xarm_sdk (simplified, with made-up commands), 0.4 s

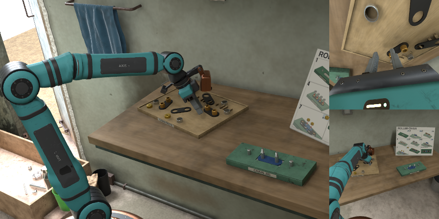R 543 -148 919, 30 -25 -92, 64 77 0, 33. Camera -495 -1451 1809, 49 74 -46, 78 -61 -14
arm.set_servo_cartesian([543.2, -147.8, 919.1, -180.0, 23.0, 140.5])
arm.set_gripper_position(256)

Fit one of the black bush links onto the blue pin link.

arm.set_servo_cartesian([566.7, -137.3, 919.3, -179.9, 22.9, 138.6])
